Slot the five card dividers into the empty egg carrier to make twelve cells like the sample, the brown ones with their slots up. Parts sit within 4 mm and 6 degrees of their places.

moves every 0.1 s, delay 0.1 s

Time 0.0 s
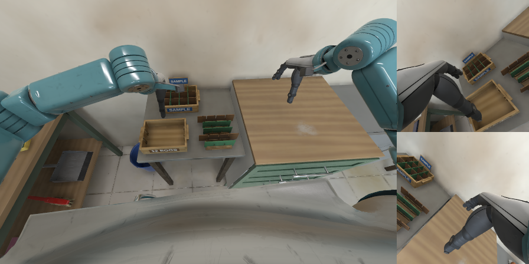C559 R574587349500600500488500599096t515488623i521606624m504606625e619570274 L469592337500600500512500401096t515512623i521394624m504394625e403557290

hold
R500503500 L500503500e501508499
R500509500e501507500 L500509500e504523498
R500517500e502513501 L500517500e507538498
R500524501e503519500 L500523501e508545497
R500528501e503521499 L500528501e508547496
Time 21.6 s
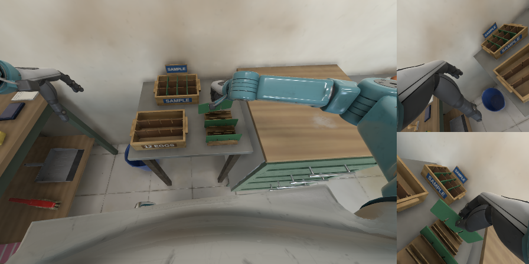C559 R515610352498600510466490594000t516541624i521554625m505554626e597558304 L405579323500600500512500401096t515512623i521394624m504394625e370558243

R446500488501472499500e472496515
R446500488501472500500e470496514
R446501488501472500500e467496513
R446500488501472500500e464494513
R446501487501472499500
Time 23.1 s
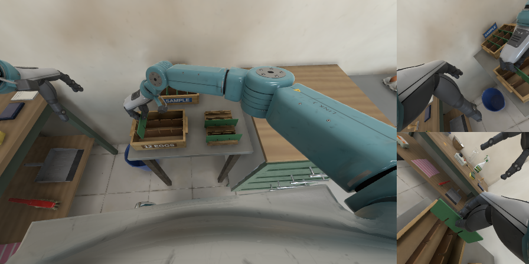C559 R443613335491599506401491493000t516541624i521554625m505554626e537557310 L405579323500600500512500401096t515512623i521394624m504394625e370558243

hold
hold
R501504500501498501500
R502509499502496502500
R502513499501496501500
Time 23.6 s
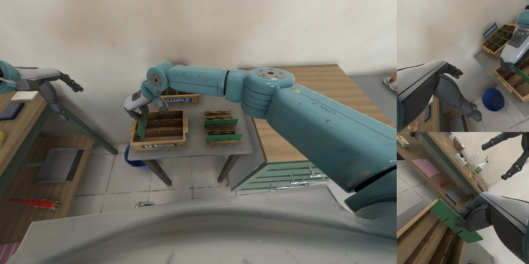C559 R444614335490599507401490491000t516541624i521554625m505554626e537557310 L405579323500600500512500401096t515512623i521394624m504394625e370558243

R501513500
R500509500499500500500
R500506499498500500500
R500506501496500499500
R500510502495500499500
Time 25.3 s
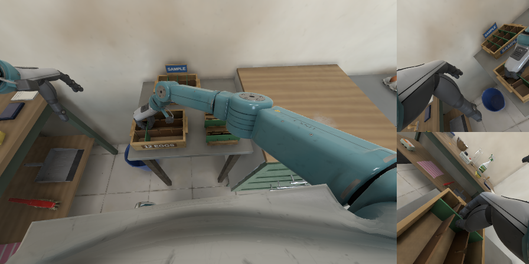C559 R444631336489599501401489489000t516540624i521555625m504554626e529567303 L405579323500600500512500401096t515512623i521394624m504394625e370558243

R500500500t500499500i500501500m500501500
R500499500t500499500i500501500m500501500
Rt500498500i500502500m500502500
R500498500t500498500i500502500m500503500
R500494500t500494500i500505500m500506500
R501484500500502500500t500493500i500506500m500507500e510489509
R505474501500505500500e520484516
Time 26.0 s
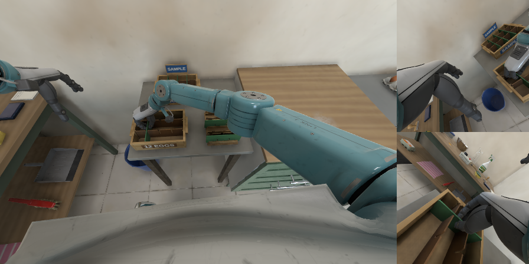C559 R444629336489599501401490489009t516535625i521559625m504559626e530567304 L405579323500600500512500401096t515512623i521394624m504394625e370558243

R517471503500512500500m500502500e538480522
R530475503499520500500e551480522
R541483503498525500500e557486516
R548491502498528500500e557495508
R552498503499529500500
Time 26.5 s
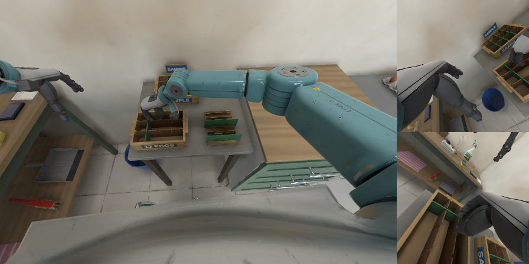C559 R458618338491600503403490520017t516531625i521563625m504563626e551558313 L405579323500600500512500401096t515512623i521394624m504394625e370558243

R553499504499529501500
R553500505499530501500
R554501505499530500500
R554502506499530499500
R553502506500530499500e534507486
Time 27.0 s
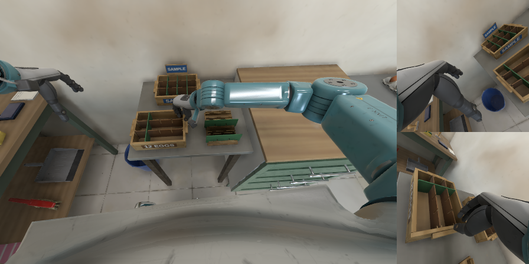C559 R487618340492599507427490568017t516531625i521563625m504563626e578563310 L405579323500600500512500401096t515512623i521394624m504394625e370558243

R553502505500530500500e530505486
R553503505499529500500e528504485
R553505506499529499500e525505485
R553507506499529499500e521505485
R543511504499524499500e516505487
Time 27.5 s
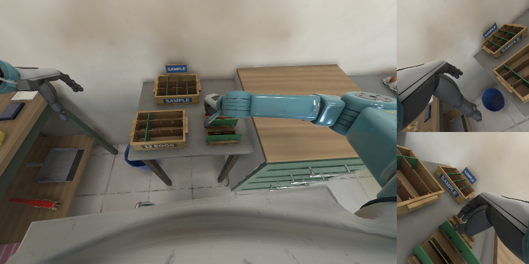C559 R515619343497600509472491596017t516531625i521563625m504563626e594566302 L405579323500600500512500401096t515512623i521394624m504394625e370558243

R528513503500517500500e508505491
R513511501500509500500
R505506500
hold
hold
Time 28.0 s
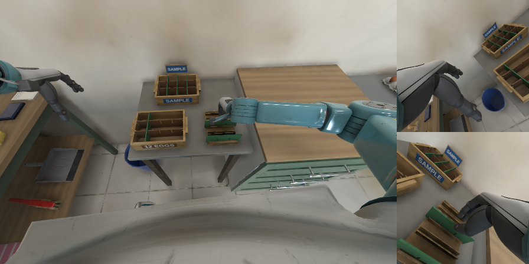C559 R526624345499600509494491599017t516531625i521563625m504563626e599568297 L405579323500600500512500401096t515512623i521394624m504394625e370558243

R500502500t500501500m500499500
R499510500500500499500t500506500i500496500m500494500
R499519499
R499519499t500505500i500495500m500494500
R500513500t499505500i500495500m500494500
R500507499t499505500i500495500m500494500
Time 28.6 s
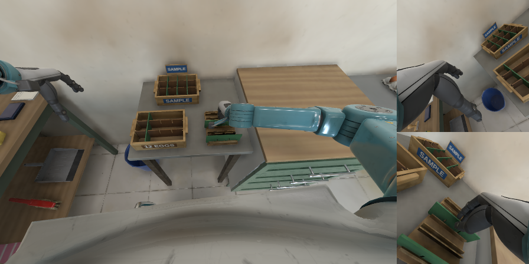C559 R526630344500600509494491599007t516537625i521559625m504557626e598571297 L405579323500600500512500401096t515512623i521394624m504394625e370558243

R500502500t500505500i500495500
Rt500500499i500495500m500499499
Rt501506498i500498499m500497498
R500501500t501511496i499496497m500496497
R500499500t501515495i499495497m500495498
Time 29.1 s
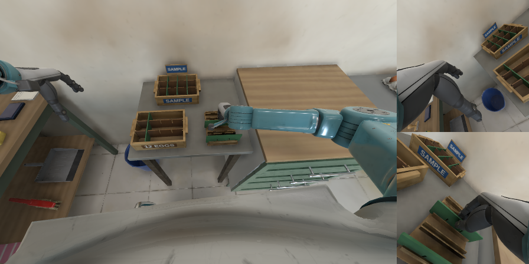C559 R526631344500600509494491599000t515538625i521553626m504553626e598572296 L405579323500600500512500401096t515512623i521394624m504394625e370558243

R500491500
R500479500501499500500i500494498
R500464500501495500500t501512496m500494497e508482506
R497455500500490499500i499493497e510475507
R484458499500481499500e504476509
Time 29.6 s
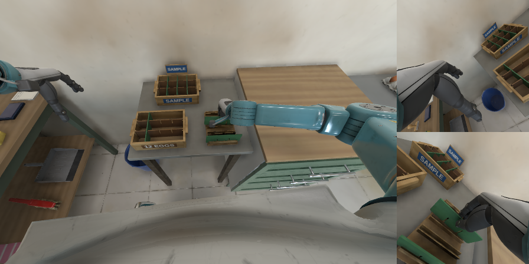C559 R526623344499600510491490599000t515541624i521554625m504553626e600568297 L405579323500600500512500401096t515512623i521394624m504394625e370558243

R467468496501473499500e495481512
R455483495501469499500
R449494494501468499500
R447500494501468500500
R447501494501468500500
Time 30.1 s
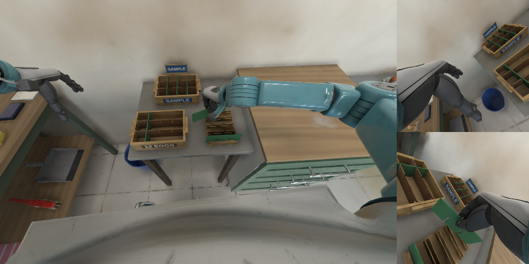C559 R508609342497599510446490584000t515540624i520554625m504553626e595560304 L405579323500600500512500401096t515512623i521394624m504394625e370558243

R447501494501468500500e466491518
R447501494501468499500e462487518
R447501495501468499500
R447502495501468500500
R448503495501468500500
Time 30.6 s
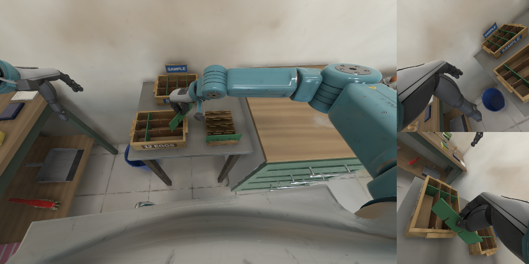C559 R480610339493599509409490540000t515541624i520554625m504553626e576555313 L405579323500600500512500401096t515512623i521394624m504394625e370558243

R450505495501470499500
R461507495501477500500
R475508496501485500500
R489505498501492500500
R497502500
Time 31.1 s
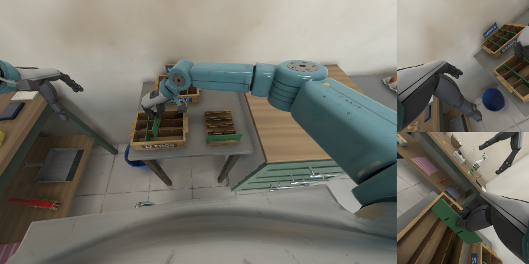C559 R458613336491599506400491495000t515541624i520554625m504553626e553556314 L405579323500600500512500401096t515512623i521394624m504394625e370558243

hold
hold
R501501499501495500500
R502503499503491499500
R501505499502493499500
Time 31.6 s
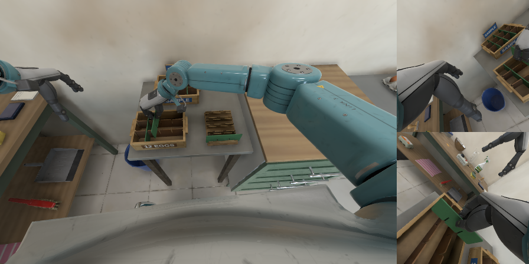C559 R457613336490599507401491490000t515541624i520554625m504553626e551557314 L405579323500600500512500401096t515512623i521394624m504394625e370558243

R500507500t500512496
R500510500
R500512500
R500509499
R500506499498500500500
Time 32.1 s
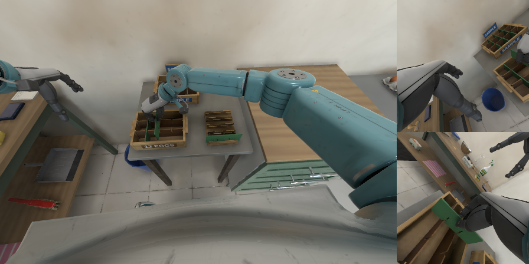C559 R457618336491599508402492484000t515541624i520554625m503553626e550560312 L405579323500600500512500401096t515512623i521394624m504394625e370558243

R500506501496500500500
R500510503495500499500
R500515503496500499500
R500519502
R500521500
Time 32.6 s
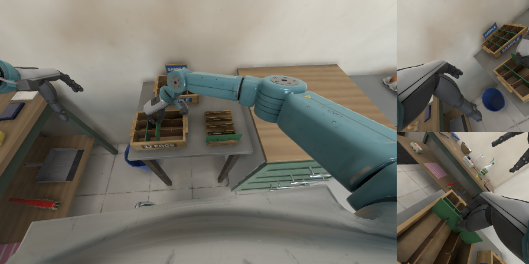C559 R457623336492600502402492484000t515541624i520554625m503553626e547563311 L405579323500600500512500401096t515512623i521394624m504394625e370558243

R500520500
R500515500
R500509500
hold
hold
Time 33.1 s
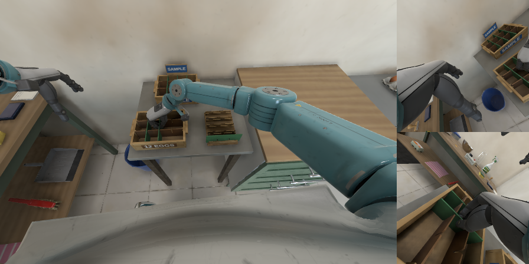C559 R457631336492600501402492484000t515541624i520554625m503553626e544568308 L405579323500600500512500401096t515512623i521394624m504394625e370558243

hold
Rt499506498i500496499m501497499
R500500501t499500500i500499500m500499500e500496502
R500499501t500499500i500501500m500501500e500496502
Rt500499500i500502500m500502500 L500500500
R500498499t500498500i500502500m500503500
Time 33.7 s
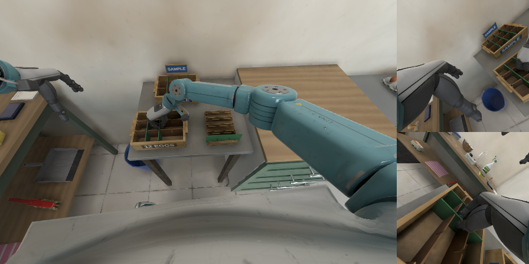C559 R457631337492600502402492484001t514539625i521555625m504554626e544567309 L405579323500600500512500401096t515512623i521394624m504394625e370558243

R500495499t500497500i500503500m500503500
R501485500500501500500t500492500i500507500m500508500
R503475500500504500500i500506500
R515471499500514500500i500503500m500505499
R528474495499524500500
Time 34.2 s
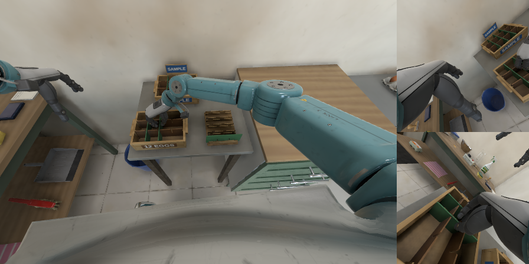C559 R458625337492600502401492487015t514532625i521562625m504562626e547564311 L405579323500600500512500401096t515512623i521394624m504394625e370558243

R539483491499529501500t501500500e557488505
R544491490499530501500e555502495
R546497490499530501500
R546500491499531501500
R546501491499531501500
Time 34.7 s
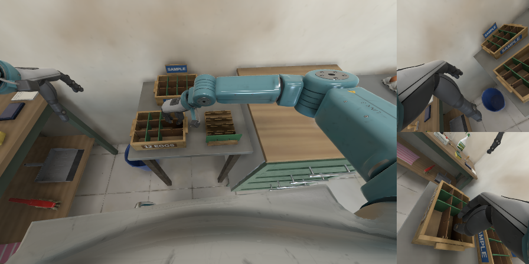C559 R478618333493600505407491535017t515531625i521562625m504563625e575560311 L405579323500600500512500401096t515512623i521394624m504394625e370558243

R546501492500531501500
R546501492500531500500
R546502492499531500500e526510482
R546502492499530500500e523508483
R546504492499530500500e521508483
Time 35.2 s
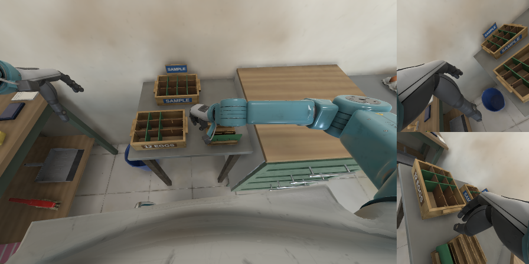C559 R502618329495600508440490580017t515531625i521562625m504563625e593569301 L405579323500600500512500401096t515512623i521394624m504394625e370558243

R545506492500530500500e518509482
R543509492500529500500e514509483
R532512493499523500500
R520513496499515499500
R509509499500507499500
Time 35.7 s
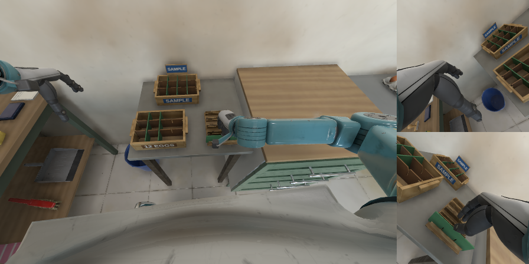C559 R525621325498600509487491599017t515531625i521562625m504563625e603573292 L405579323500600500512500401096t515512623i521394624m504394625e370558243

hold
R500501500
hold
R500501500t500504499i501498500m500498500
R499510500t500506499i501495500m500496500
R499519499499500500500t500506500m500496500
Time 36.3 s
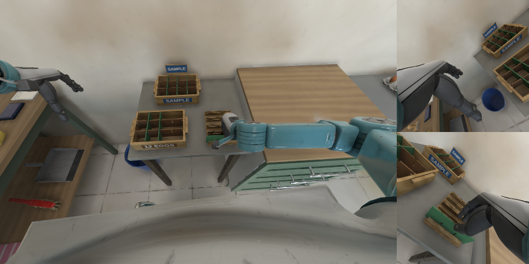C559 R527624324499600509493491599016t515532625i521562625m504563625e603574291 L405579323500600500512500401096t515512623i521394624m504394625e370558243

R499520499i500495500m500495500
R500514499t500503500i500495500m500495500
R500507500t500504500i500495500m500495500
R500502500t500505500i500494500m500495500
Rt500499500i500499500m500495500
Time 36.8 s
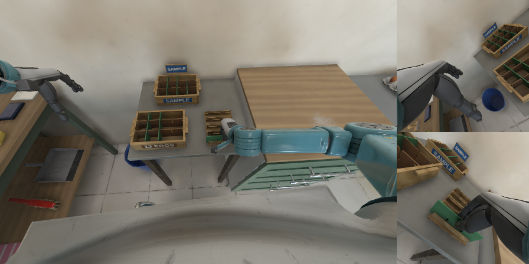C559 R527631324499600508493492599002t515538624i522555626m504555625e602577289 L405579323500600500512500401096t515512623i521394624m504394625e370558243

Rt500503498i499497498m501500499
Rt501509497i499494497m501499499
R500500500t501515495i499494497m500499499
R500492500i500495497m500498499
R500481500500499500500i500495497
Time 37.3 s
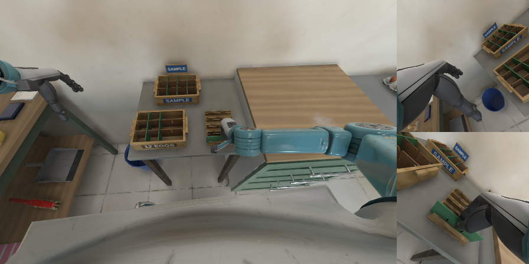C559 R527631324499600508493492599000t515538625i521551626m504553625e602577289 L405579323500600500512500401096t515512623i521394624m504394625e370558243

R500467500500496500500t502513496i500495497e506483508
R499457500500491499500i499495497e509476510
R489458503501482499500i499497498e507475511
R477467506501473499500e502478512
R466481508501469499500e494484514
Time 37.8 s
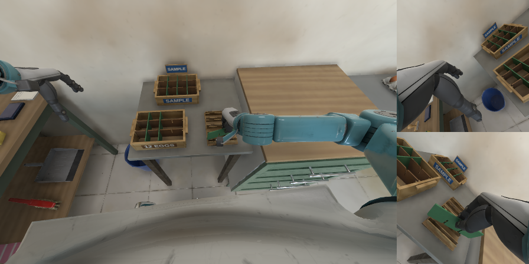C559 R525615325499600509479491597000t515538625i521550625m504554625e605569293 L405579323500600500512500401096t515512623i521394624m504394625e370558243

R459492510501468500500e488489516
R455498510501468500500
R455500510501468500500
R455501510501468500500
R455502511501468500500
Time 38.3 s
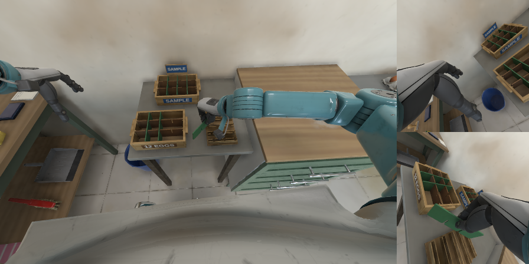C559 R504609329495599509429490570000t514538625i521550625m504554625e597562302 L405579323500600500512500401096t515512623i521394624m504394625e370558243

R455503511501468499500
R456502511501468499500
R456503510502468500500
R457505510502469500500
R466507507501476500500
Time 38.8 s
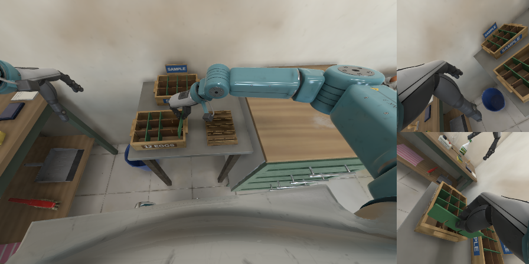C559 R481611335492599507402491519000t514538625i521550625m504554625e578556312 L405579323500600500512500401096t515512623i521394624m504394625e370558243

R478507504501484501500
R490505502501491501500
hold
R500501500500500500500
hold
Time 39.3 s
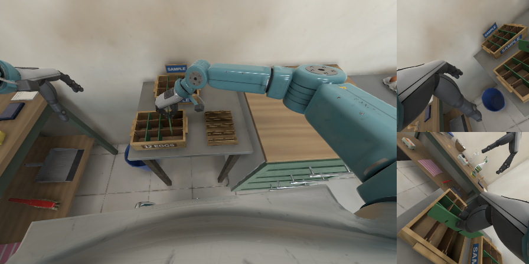C559 R470613337490599506401490492000t514538625i521550625m504554625e565558314 L405579323500600500512500401096t515512623i521394624m504394625e370558243

hold
R499501500500508497500
R498502500500515495500e497487504
R499503499500512496500
R500506500
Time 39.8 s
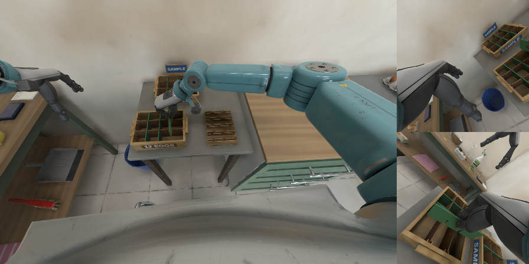C559 R470614337494600507400494503000t514538625i521550626m504554625e564555314 L405579323500600500512500401096t515512623i521394624m504394625e370558243

R500510500
R500513500
R500510499499500500500
R500506499498500500500
R500506501496500500500
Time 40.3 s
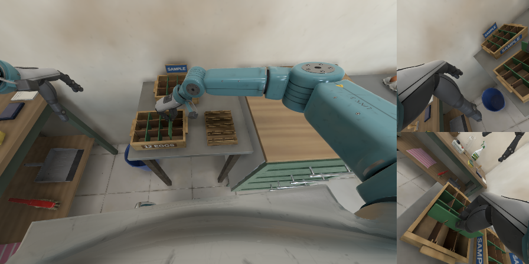C559 R470618337496600506400496508000t514538625i521550626m504554625e563557314 L405579323500600500512500401096t515512623i521394624m504394625e370558243

R500508502495500500500
R500506502
hold
hold
Rt504513495i500497497
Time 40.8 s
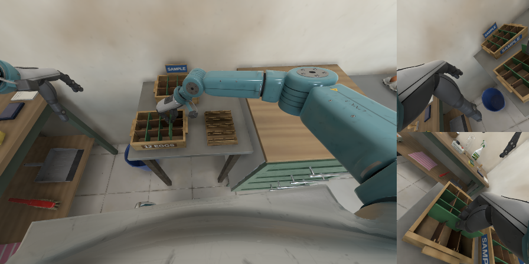C559 R470621337496600501400496508000t514538625i521550626m504554625e562559313 L405579323500600500512500401096t515512623i521394624m504394625e370558243

R500502500
R500509501499499500500
R500517501
R500522500499500500500t503510497i499493498m500495498
R499521499
